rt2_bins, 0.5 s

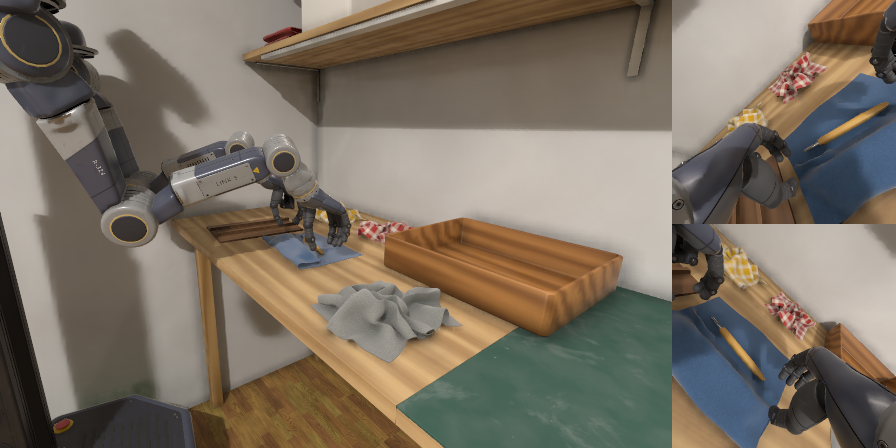R 562 -175 808, 1 1 -100, 97 26 1, 39, tips 15 20 124, 21 74 125, 4 73 126, -12 74 122, -27 75 109. L 554 40 809, 1 -1 -100, -100 -2 -1, 31, tips 15 -25 124, 24 -71 125, 6 -71 125, -10 -40 65, -22 -39 58. Base. Camera 226 -893 1070, 44 86 -27, 89 -46 1

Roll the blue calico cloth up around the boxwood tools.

0 127 127 109 128 127 124 160 128 126 129 128 128 129 128 127 128 128 128 128 128 128 128 129 123 109 128 128 132 159 128 131 128 128 126 128 128 126 128 128 128 129 129 128 129 128 128 128
